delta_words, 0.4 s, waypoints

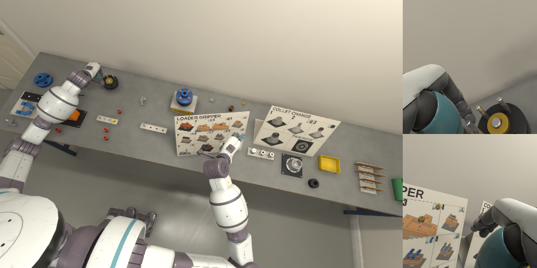R 254 923 291, 23 94 26, 63 -35 69, 119, tips 21 -14 152, 30 130 154, 6 130 155. L -527 1056 760, -6 98 21, 4 21 -98, 0, tips 21 -45 153, 24 -70 155, 9 -55 79. Base. Camera 1169, 10 93 35, 99 -11 0

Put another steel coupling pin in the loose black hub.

R right 0t500500500i500500500m500500500 L left 1 down 5 ccw 1 tipright 1 open 1t502491497i501508497m500500500 B500500500
